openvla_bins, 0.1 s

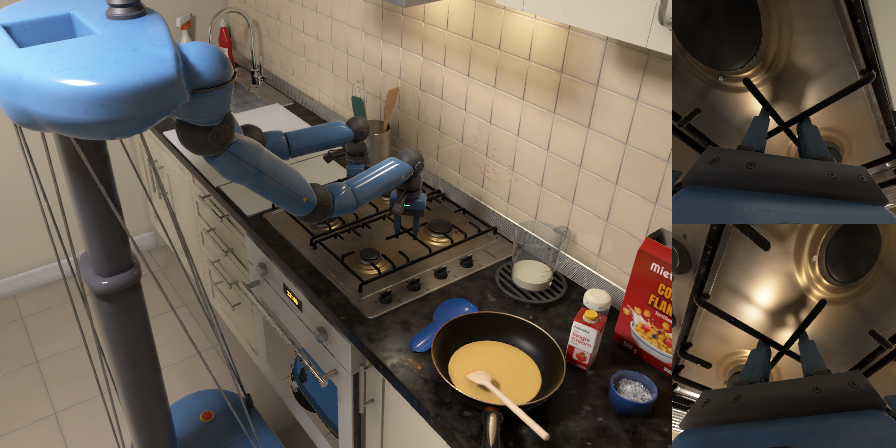R 197 26 1817, 2 84 55, -98 -10 19, 39. L 66 -87 1992, 2 83 55, 21 -54 81, 39. Base. Camera 1066, -2 -84 -55

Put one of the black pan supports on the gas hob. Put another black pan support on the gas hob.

128 128 128 128 128 128 71 128 128 128 128 128 128 71 128 128 128
